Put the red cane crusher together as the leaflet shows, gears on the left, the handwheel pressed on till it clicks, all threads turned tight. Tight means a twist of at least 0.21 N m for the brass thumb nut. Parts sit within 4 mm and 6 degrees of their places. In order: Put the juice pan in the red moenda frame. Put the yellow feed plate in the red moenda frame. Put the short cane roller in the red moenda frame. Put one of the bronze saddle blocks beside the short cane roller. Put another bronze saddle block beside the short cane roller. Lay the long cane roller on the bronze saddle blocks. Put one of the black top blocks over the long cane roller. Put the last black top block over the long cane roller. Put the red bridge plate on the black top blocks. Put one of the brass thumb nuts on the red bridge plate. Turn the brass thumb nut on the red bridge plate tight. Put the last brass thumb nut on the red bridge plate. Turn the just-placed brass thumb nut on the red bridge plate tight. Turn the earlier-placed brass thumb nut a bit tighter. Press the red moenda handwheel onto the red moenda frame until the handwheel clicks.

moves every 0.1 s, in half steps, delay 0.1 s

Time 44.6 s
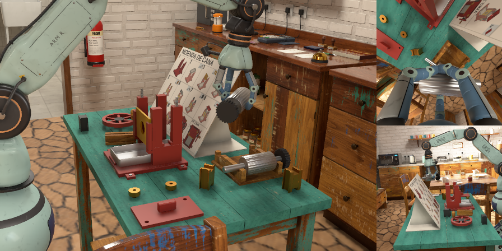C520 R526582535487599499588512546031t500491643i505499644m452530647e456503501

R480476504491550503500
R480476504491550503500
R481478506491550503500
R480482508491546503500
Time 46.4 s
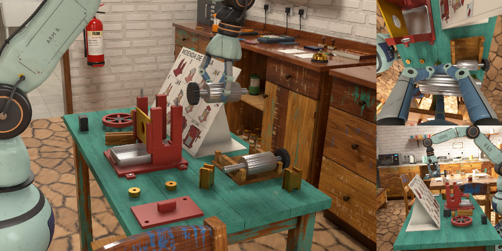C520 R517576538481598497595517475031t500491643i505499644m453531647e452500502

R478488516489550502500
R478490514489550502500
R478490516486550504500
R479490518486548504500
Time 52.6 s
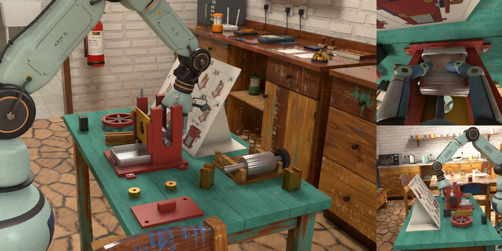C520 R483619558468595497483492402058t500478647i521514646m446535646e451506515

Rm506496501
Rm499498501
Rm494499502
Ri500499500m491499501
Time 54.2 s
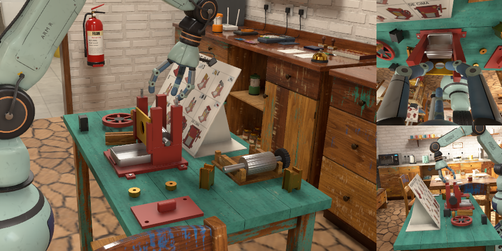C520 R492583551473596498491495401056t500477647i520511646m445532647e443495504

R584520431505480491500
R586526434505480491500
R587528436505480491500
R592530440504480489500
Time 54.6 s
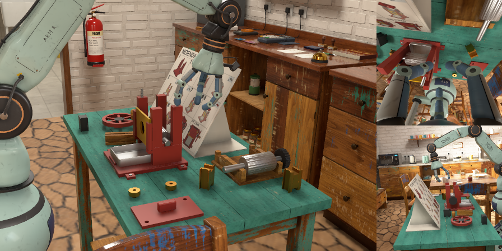C520 R511588536478598499506500400056t500477647i520511646m445532647e451499501

R593530443504480489500
R594530447504478489500
R594530452504478489500
R596532452504480489500
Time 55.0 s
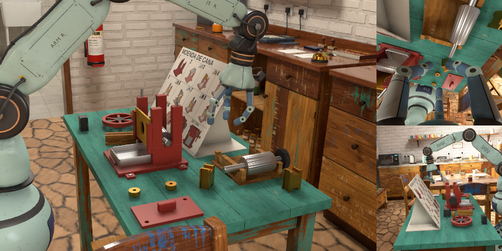C520 R532595524486599499522502403056t500477647i520511646m445532647e462508499

R594532452501480490500
R597532450501480490500
R596532452502480488500
R591532455502480488500
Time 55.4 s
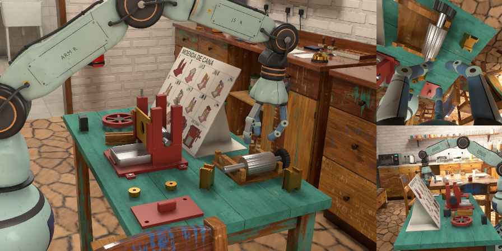C520 R554602513493600499537502407056t500477647i520511646m445532647e475522495

R579532461501482490500
R566534467501484492500
R550534477501488492500
R532534486500490494500
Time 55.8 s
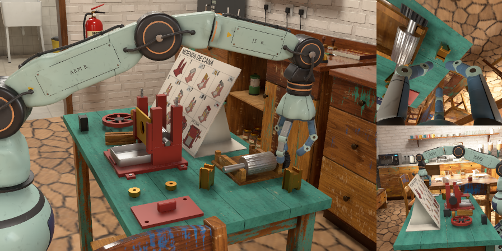C520 R568609506498600500548501412056t500477647i520511646m445532647e484538492

R517526493
R508512496501498498500
R503502499
hold
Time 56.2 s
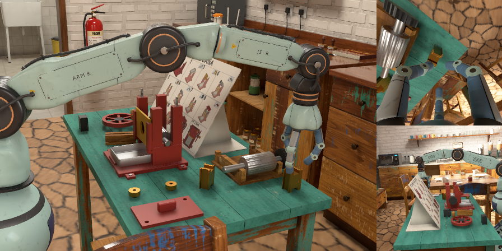C520 R570612505500600500550500414056t500477647i520511646m445532647e485541491

hold
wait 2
R501500503
hold
hold
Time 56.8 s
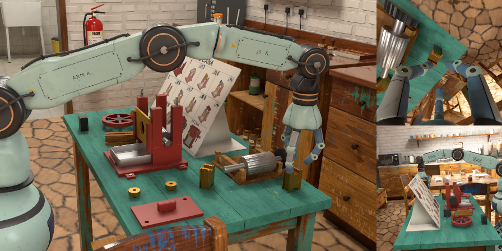C520 R571612505500600500550500413056t500477647i520511646m445532647e485541491

hold
Rt500483500i498499500m518490500
Rm522488501
Rm520489501
Rm517490500
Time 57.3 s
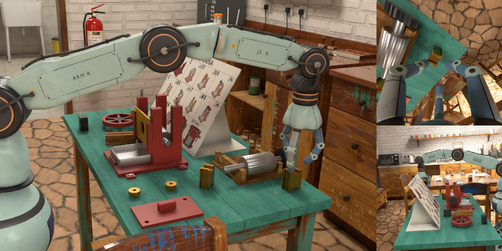C520 R571612505500600500550500413053t500463647i519511646m461523648e485541491

Rm517490499
Rm514492499
hold
hold
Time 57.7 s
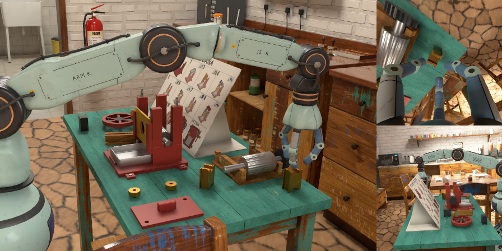C520 R571612505500600500550500413040t500461647i518510646m480512647e485541491

hold
R500514500
R502528501
R501532503
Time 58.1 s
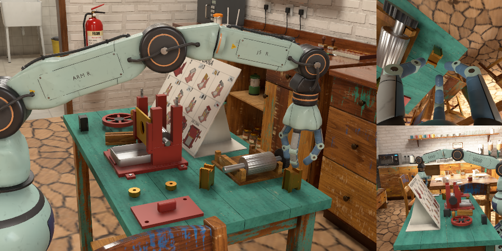C520 R571614505500600500550500413038t500461647i518510646m482511647e486542491

R501530503500498500500
R501528503
R502524501
R500520500
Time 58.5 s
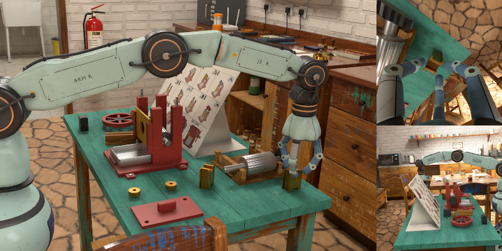C520 R571620506500600500551500414038t500461647i518510646m482511647e486544492

R500516500
hold
hold
R500500500
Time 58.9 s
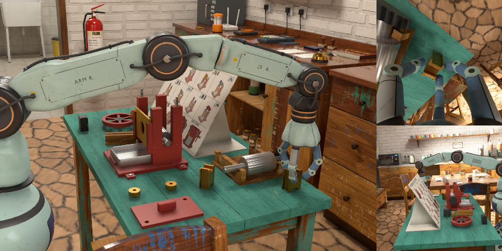C520 R571623506500600500551500414038t500461647i518510646m482511647e487545492

hold
Rt500505500i496498500m505497500
hold
Rt500505500i496498500m505497500
Ri496498500m505497500
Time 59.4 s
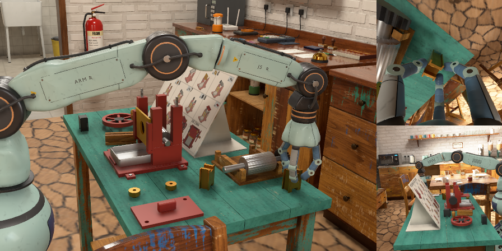C520 R571623506500600500551500414029t500465647i515508647m486508647e487545492

Rt500500499i496498500m505497500
Ri496497500m505497500
Ri496497500m506497499
Ri496497500m506496499
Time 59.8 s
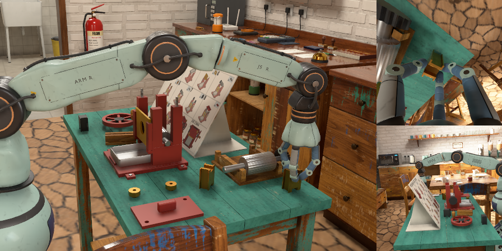C520 R571623506500600500551500414022t500464646i510506647m492505647e487545492

Rt500499500i495497500
Ri499499499m502498499
R499500502t500516496i482490487m518489486
Rt500531487i467482468m533480467
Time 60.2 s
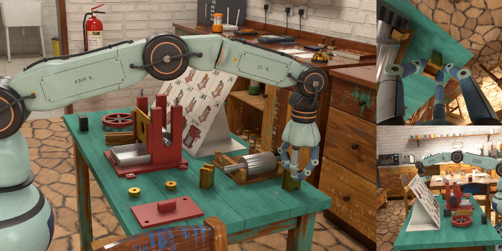C520 R571623506500600500551500414016t500464646i507503646m495503646e487545492

Rt500540479i460478453m540477451
Ri461478455m539477452
hold
hold
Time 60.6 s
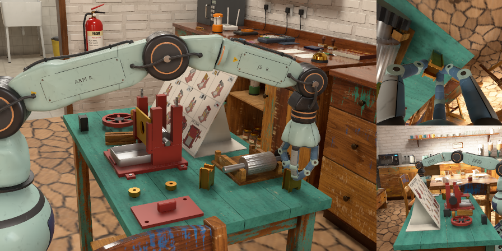C520 R571624506500600500551500414013t500467645i506503645m497503645e487545492

hold
hold
R500496500
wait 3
R498470499500496500500
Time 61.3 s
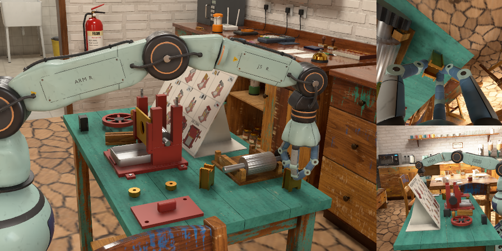C520 R571623506500600500551500414013t500467645i506503645m497504645e487545492

R495442503500490500500
R480428516501470503500
R460430531503448505500
R445436543505438504500
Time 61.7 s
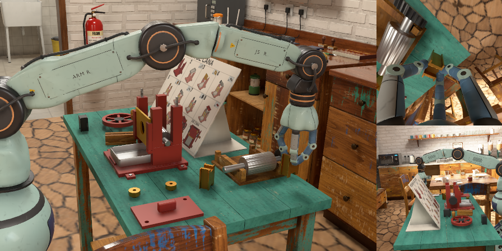C520 R567610509499600501569501428013t500467645i506504645m497504645e483536493

R435446550507436504500
R432452553507434504500
R432456553507434504500
R429456554507434504500
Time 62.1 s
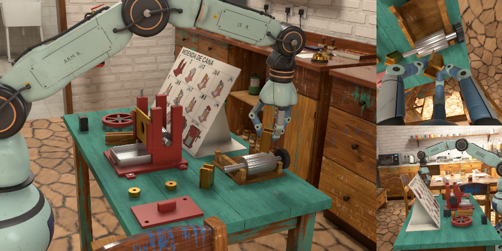C520 R552599521495600504595506469013t500467645i506504645m497504645e472519497

R429456554507434504500
R432456553509436503500
R431456555511436504500
R431456555509436503500
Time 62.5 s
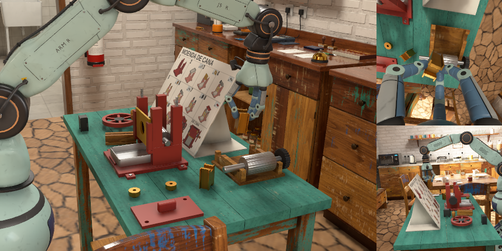C520 R536589532491599507598507519013t500468645i506504645m497504645e462508500

R431456555510434501500
R429458554512434502500
R426460551514436503500
R425466547513436500500
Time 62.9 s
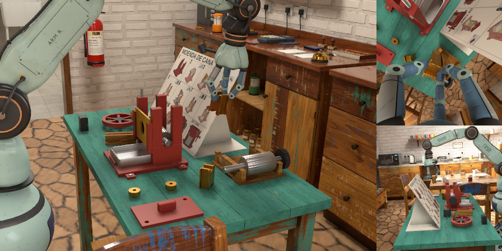C520 R521580544487599510577504564013t500468645i506504645m497504645e452500501

R421468545513436498500
R420472545515438499500
R416476543515436499500
R414480541515436499500
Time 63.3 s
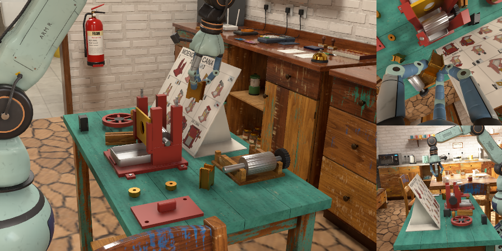C520 R503574554483598513537494593013t500468645i506504645m497504645e442493501

R416480537515438499500
R423484533515444499500
R431488529513450498500
R438492528513456500500
